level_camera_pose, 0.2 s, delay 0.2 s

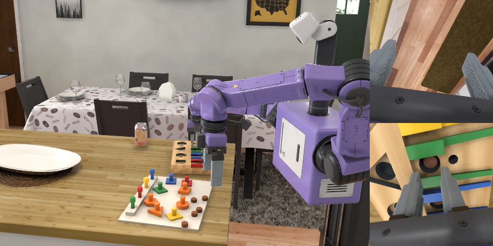R 68 686 1892, -1 100 0, 100 1 -2, 28. L 81 453 1030, 0 100 0, 13 0 -99, 94. Base. Camera 757, 1 29 96, 100 -2 0
R517672723499600500600501498028 L520613508500600500513500401094 B500500500

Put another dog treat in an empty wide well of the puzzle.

R518668696500600500600500500031 L520613507
